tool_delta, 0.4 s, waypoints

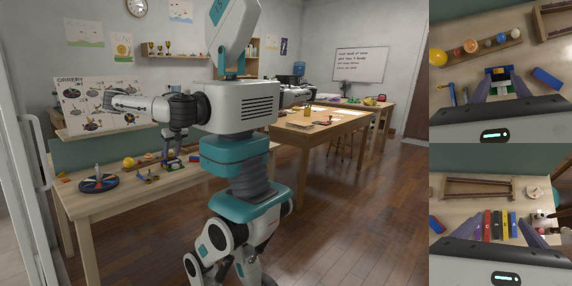R 131 337 1469, -26 87 42, 85 0 53, 106. L -229 451 1210, -22 93 30, 79 -1 61, 56. Base. Camera 517, 0 30 95, 100 0 0

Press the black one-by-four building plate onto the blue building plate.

R500500500500500500500 L500501508501501499481 B501500500
